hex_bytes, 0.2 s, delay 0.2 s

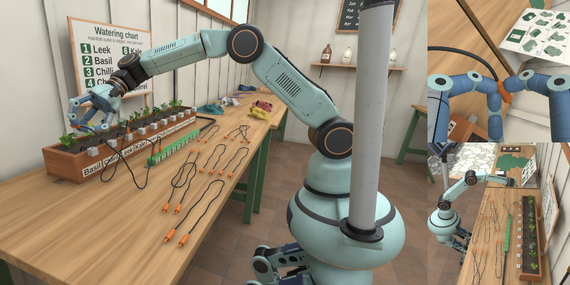R -348 199 583, -40 58 -71, -89 -44 14, 7, tips 0 -10 130, 12 8 132, -10 0 130. Base. Camera 418, 2 35 94, 100 -6 0

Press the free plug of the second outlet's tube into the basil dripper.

79A89E7366FA931B85FFF800800800800800800800800800800800800
